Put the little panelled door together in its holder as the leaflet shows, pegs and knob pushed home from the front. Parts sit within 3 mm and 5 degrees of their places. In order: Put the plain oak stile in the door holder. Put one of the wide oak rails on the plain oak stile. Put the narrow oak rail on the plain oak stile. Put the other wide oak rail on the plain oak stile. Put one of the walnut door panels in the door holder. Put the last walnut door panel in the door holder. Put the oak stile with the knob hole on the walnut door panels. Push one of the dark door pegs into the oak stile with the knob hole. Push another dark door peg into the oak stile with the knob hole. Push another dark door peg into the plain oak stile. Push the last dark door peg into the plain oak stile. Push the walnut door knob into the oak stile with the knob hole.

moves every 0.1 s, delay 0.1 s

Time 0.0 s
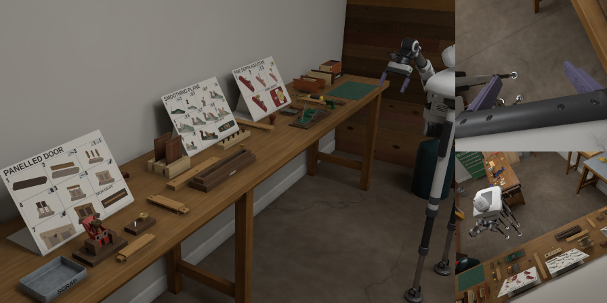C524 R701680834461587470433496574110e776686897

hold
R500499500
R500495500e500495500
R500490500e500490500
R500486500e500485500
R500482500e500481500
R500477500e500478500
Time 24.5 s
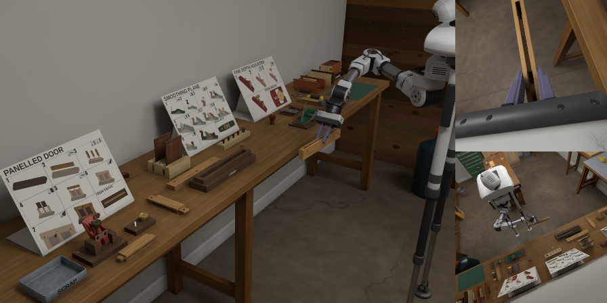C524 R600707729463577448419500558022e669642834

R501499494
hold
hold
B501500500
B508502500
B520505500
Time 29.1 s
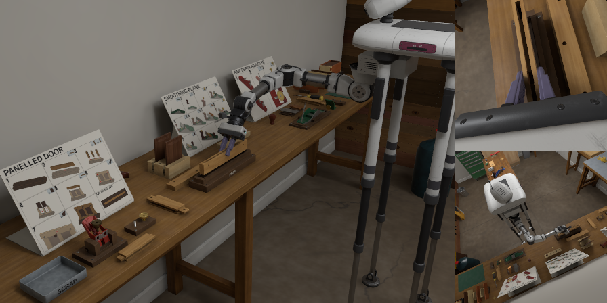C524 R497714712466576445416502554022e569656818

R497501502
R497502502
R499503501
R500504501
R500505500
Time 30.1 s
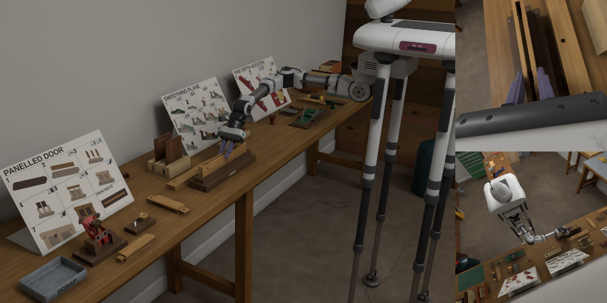C524 R496717713466576444416503555022e569659818

R500507500
R499507500
R499507500
R499508500
R499501500500500500500
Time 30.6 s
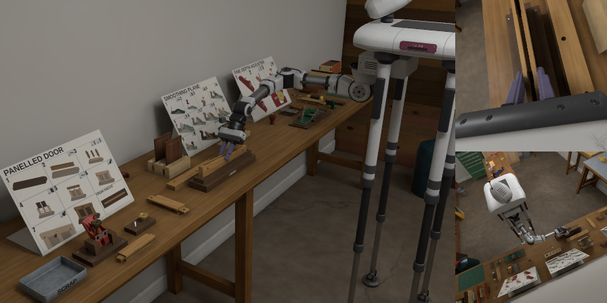C524 R496719713466576444416502555022e569659818

hold
R499500499500500500500
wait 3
R499500499501500500500
R500500500
hold
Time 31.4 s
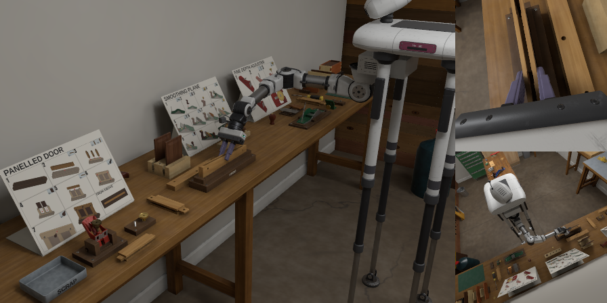C524 R496719713466576445416502555022e569659818

R501500501
R501500502
R501501502
R501502502
R501504501
R500505502
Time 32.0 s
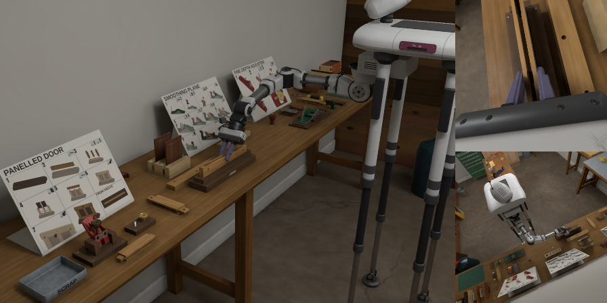C524 R496719713466576445416502555022e568659818

R501505502
R501505502
R501505502
R501506503
hold
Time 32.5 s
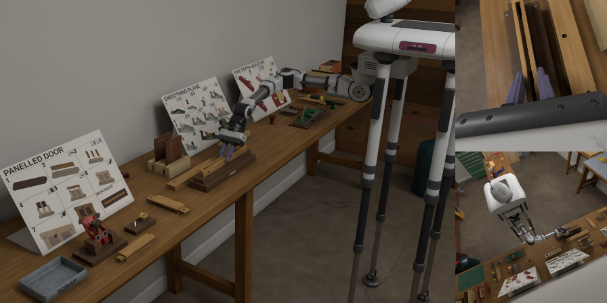C524 R496721713466576445416502555022e568660818

R500500501
hold
hold
R501500502
hold
hold
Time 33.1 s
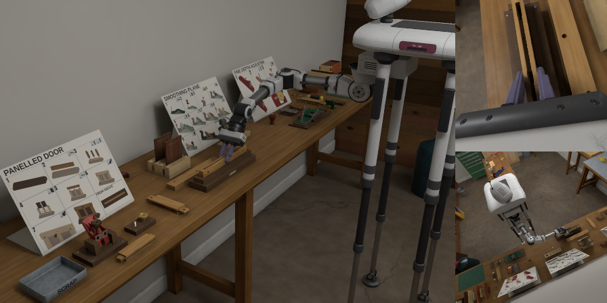C524 R496721713466576444416502555022e569660818

R500499500500500500500
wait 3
R500500500500500500540
R500500500500500500540
R500500500500500500540
R500500500500500500540
R500500500500500500540
R500500500500500500532
hold
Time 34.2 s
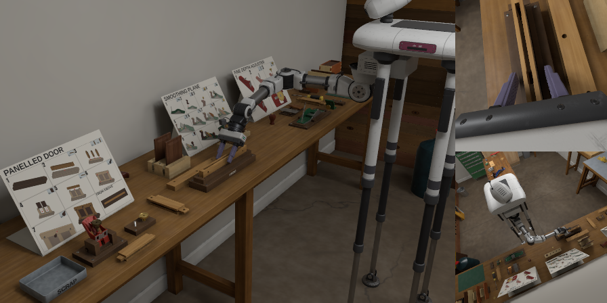C524 R496721713466576444416502555061e569660818

hold
R500499500
R501492501501500500500
R502482503501500499500
R504476508
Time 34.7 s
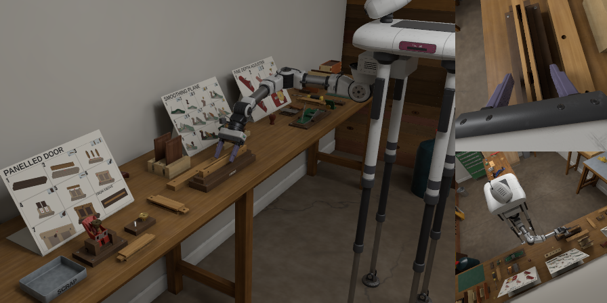C524 R496717714466576445416502555065e569657819

R507476513
R512484523500502500500
R518493533500504500500
R522498543500505500500
R525500549500506500500
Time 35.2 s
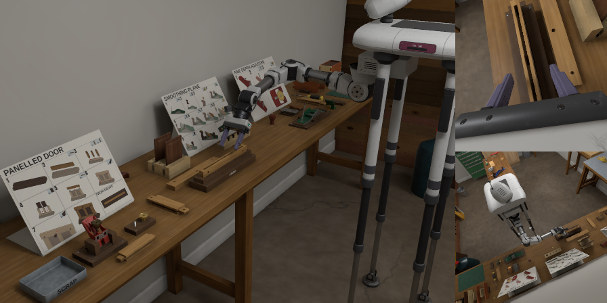C524 R504710728463576447419502559065e578651833

R527501551501507500500
R527501551501508500500
R527501552500508499500
R526501553500509499500
R526500552501509500500
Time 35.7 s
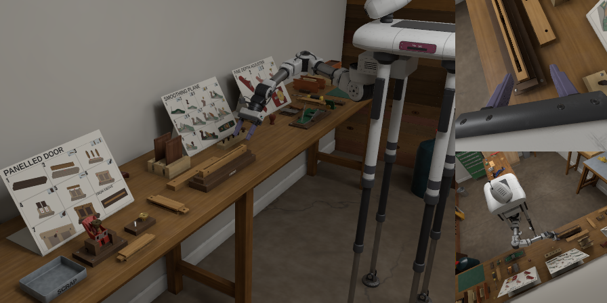C524 R518710757455576453429502571065e600646853

R527500552501510500500
R527500552500510499500
R527500553500510499500
R527501553501511499500e553492515
R527501552501511499500e554490511
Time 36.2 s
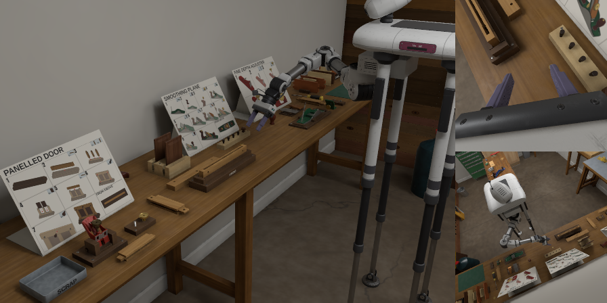C524 R532709786448577464444501583065e628642866

R527501552500511500500e555492507
R527500553500511500500e556494504
R528500553501512499500
R528501553501512499500
R528501552500512499500
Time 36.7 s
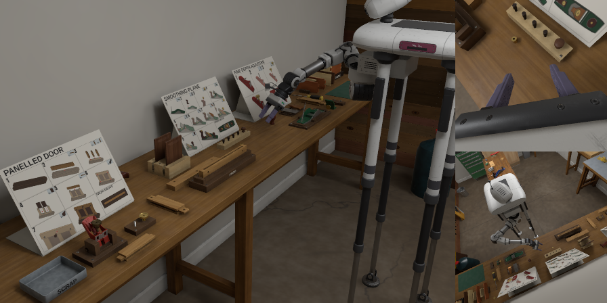C524 R546710814441577476463501593065e658639868

R527501553500512500500
R527502553500512500500
R528503553500512500500
R528503553500512499500
R528503552501512499500e533499486
